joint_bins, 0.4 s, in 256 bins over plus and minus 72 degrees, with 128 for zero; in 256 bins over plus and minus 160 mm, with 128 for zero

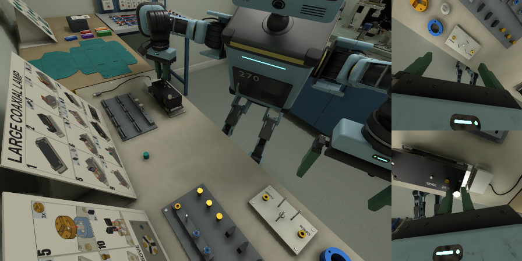R joints 136 81 -84 134 -75 102 -131, 353 -349 940, 0 0 -100, 9 -100 0, 21. L joints 145 32 -93 64 102 -106 33, 618 273 1049, 0 0 -100, 0 -100 0, 110. Torso joints 322. Base. Camera 912 133 1349, -63 -34 -70, -52 85 6

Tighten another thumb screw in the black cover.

130 128 125 128 128 127 99 1 128 128 128 128 128 128 128 255 129 128 128 128
